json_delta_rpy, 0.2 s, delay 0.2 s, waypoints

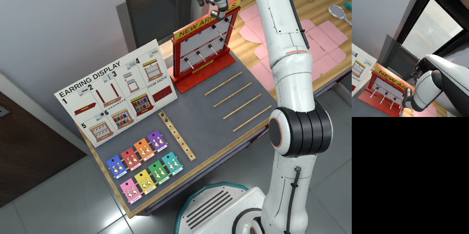R 756 -270 384, 1 0 -100, 100 2 1, 26, tips 24 36 156, 23 103 169, 8 63 137, -15 60 134, -34 86 153. Base. Camera 259 200 1096, 30 -20 -93, -56 -83 0

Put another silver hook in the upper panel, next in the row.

{"arm": {"position": {"x": -48.6, "y": 64.8, "z": 2.1}, "rotation": {"roll": -0.5, "pitch": -0.1, "yaw": -15.2}, "grip": 0.11, "thumb": {"thumb_x": -0.1, "thumb_y": 4.6, "thumb_z": -2.3}, "index": {"index_x": 0.5, "index_y": -6.4, "index_z": -9.4}, "middle": {"middle_x": 1.2, "middle_y": -0.9, "middle_z": -31.5}, "ring": {"ring_x": 1.1, "ring_y": -2.7, "ring_z": -40.3}, "little": {"little_x": 4.0, "little_y": -31.2, "little_z": -67.7}}, "base": {"forward": -0.3, "left": 0.0, "turn_left": 0.0}}
